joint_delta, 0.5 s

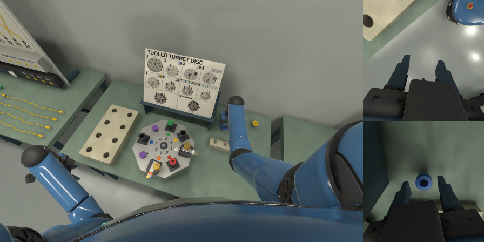R joints 19 21 66 0 -86 -5, 529 -375 864, 0 0 -100, -25 -97 0, 53. L joints 35 3 110 0 -112 -111, 375 424 972, 0 0 -100, -97 -25 0, 52. Torso joints 807. Base. Head -11 58. Camera 97 -13 1718, 52 -10 -85, -20 -98 0

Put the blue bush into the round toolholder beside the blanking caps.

R501506466500529499500 B500500500 E501500
